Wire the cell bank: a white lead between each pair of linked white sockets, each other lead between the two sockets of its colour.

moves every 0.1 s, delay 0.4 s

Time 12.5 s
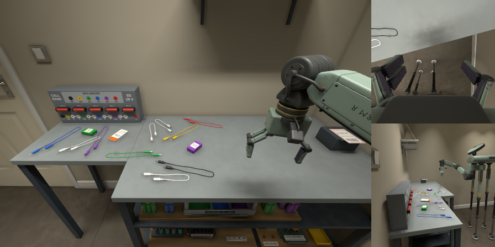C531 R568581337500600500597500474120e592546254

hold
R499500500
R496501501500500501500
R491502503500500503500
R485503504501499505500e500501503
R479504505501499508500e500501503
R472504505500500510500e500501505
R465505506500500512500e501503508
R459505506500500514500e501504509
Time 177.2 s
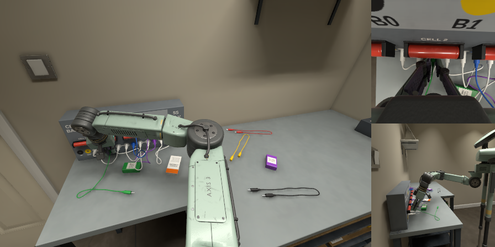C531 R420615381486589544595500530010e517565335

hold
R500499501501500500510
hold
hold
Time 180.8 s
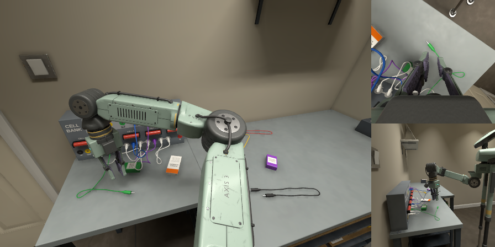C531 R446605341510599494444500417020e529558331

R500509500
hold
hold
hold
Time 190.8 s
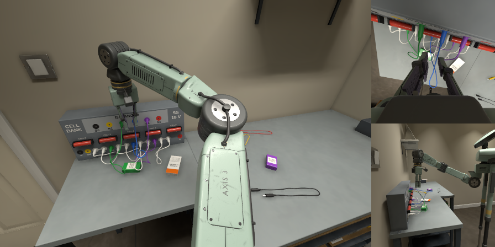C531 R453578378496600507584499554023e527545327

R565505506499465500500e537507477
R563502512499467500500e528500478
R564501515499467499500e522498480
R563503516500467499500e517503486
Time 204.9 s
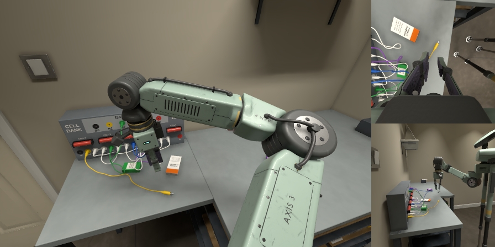C531 R482593339513599504527500404023e558547314

R500512500500501500500
hold
R500501500
R500500500
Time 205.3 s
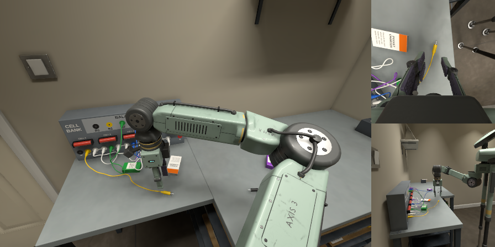C531 R483609339509600500505500400038e564554313

hold
R500504500500500500487
R501510499500502500500
R502518499500503500500
R502525499501503500500
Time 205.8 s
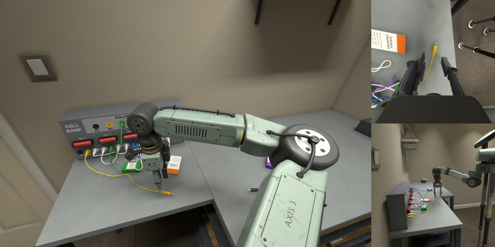C531 R483611339509600500505500400038e564556313

R502525499500502500500
R501520499
R500513500
hold
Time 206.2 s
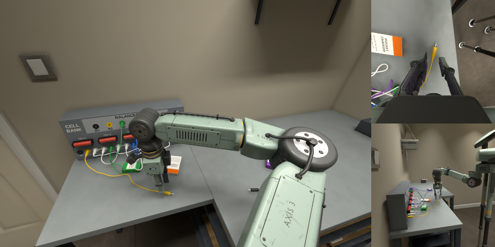C531 R483617339509600500502500400025e565557314

hold
R500501500500500500475
hold
hold
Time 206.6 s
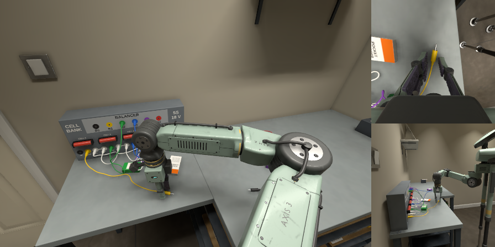C531 R484624339509600500500500400025e565562315

R500501499500500500500
hold
hold
hold
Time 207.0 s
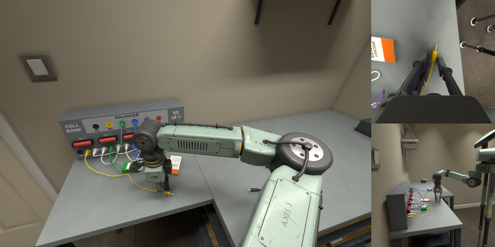C531 R484624339509600500500500400017e566562315

hold
hold
hold
R500493500
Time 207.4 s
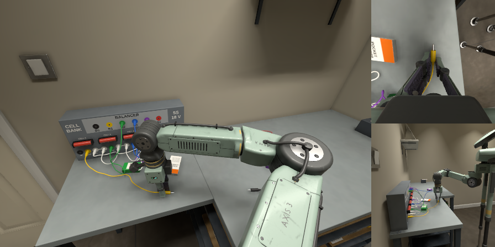C531 R484624339509600500500500400010e566562314

R500484500e500490497
R498470501500496500500e497484497
R495458502500491500500e493482499
R488448504501482500500e486481503
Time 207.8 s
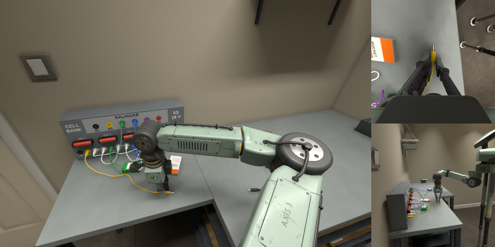C531 R484623338509600500500500400010e566561314

R482441506502473500500e482480505
R479438506505468500500e481480505
R477437507509466501500e482481504
R475439506512465501500e482481503
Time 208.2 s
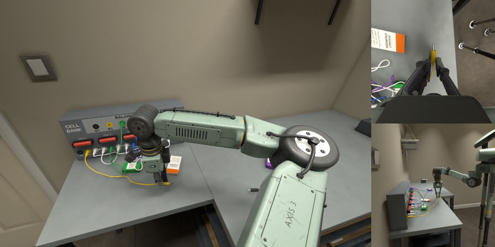C531 R482610339508600501510501400010e564556313

R471446504513466501500
R458461499512464500500
R448481497509463499500
R444499508504462496500
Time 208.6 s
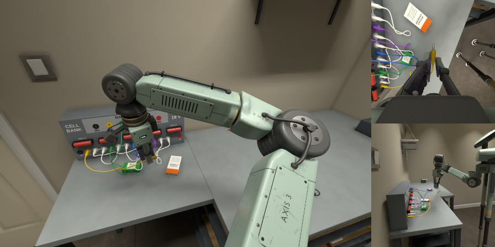C531 R472580342503599517558512420010e555546315

R449511525500463493500e456510523
R454518539496464491500e452513522
R460520546493466491500
R465520546493469492500
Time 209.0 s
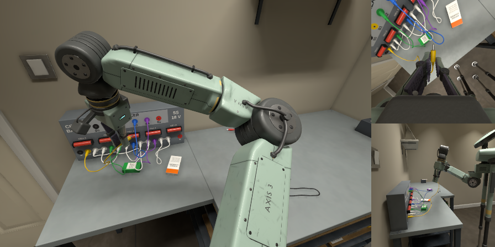C531 R452570343493596527591518463010e541544322

R470519542494474493500
R480515533496483495500
R488511524498492498500
R494509519499497499500
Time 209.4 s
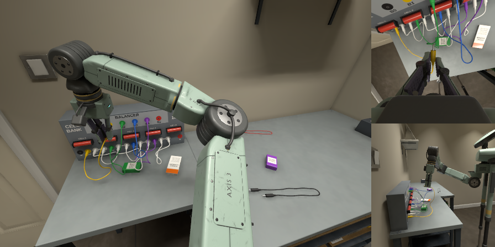C531 R434577360495599514599504511010e519550330

R496508515500499500500
R498505508
hold
hold
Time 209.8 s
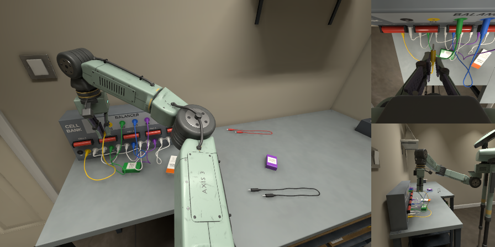C531 R428582370497600509596500527010e508553332

R500500502
R498500509
R496500517500499500500
R495500518e486496498
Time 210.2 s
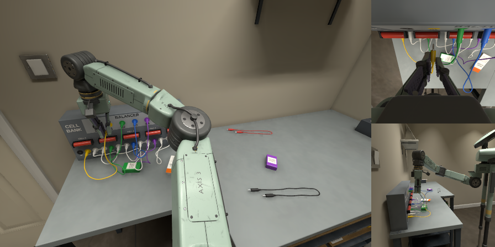C531 R427584373497600509596500527010e506555332

R496500515501500500500
R497499511
R498500509
R498500510
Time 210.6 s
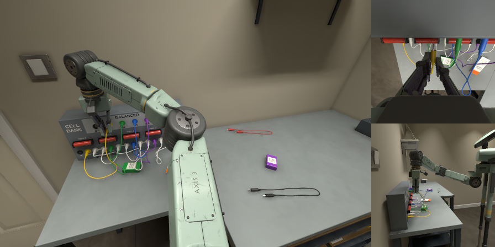C531 R426584379497600508596500528010e502554332

R497500511
R497501511
R497501511
hold
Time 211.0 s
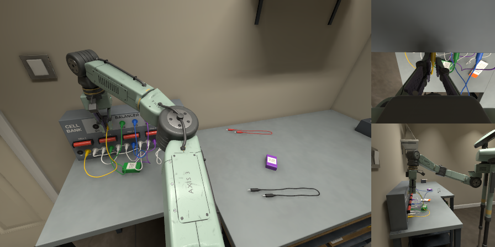C531 R425584382498600508596500528010e498554331

R499500507
R499500504
R500500501
R500500500
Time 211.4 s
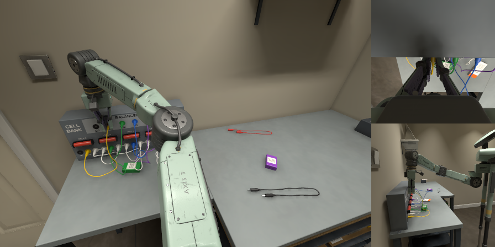C531 R424584384498600507596500528010e495554331

hold
hold
R500499500500500500510
hold
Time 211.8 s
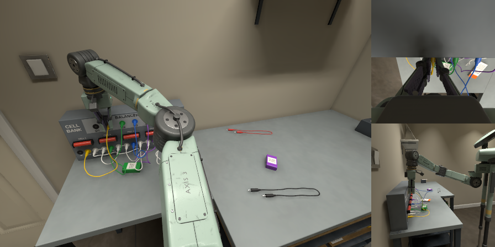C531 R425584383498600509596500528010e497554331

hold
hold
R500500500501500500500
R500494498503500501500
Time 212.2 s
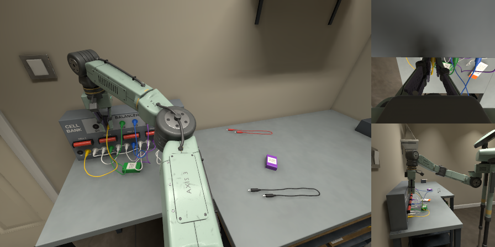C531 R425584383497600509596500528016e497554331

R502488495504500503500
R510481492504499503500
R520480489502497502500
R534488486500494500500e540494498
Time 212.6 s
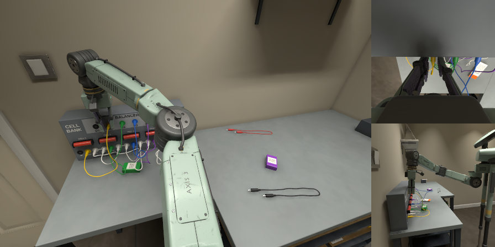C531 R425583383497599511596500528021e498554331

R545499485498492498500e547499498
R555504484497491497500e554504496
R560506483496490497500e555508494
R563505482496490498500e559501486
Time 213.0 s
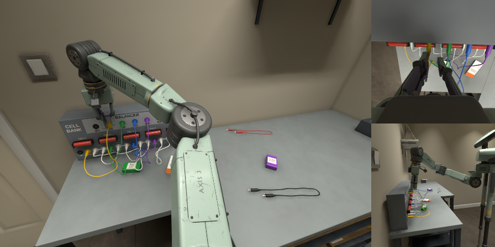C531 R430576379493599515595502531021e506552331

R563505482497490499500e560498480
R563505482498490499500e558502477
R561506482498490499500e555499471
R562506483498489499500e554502467
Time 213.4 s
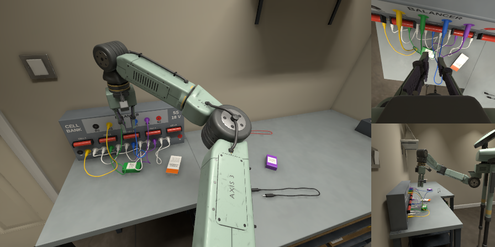C531 R457578372495599510589500545021e534552328

R563505482499489500500e550505465
R561505483499490500500e546501460
R562505483499490499500e543503458
R563505482499490499500e539500454
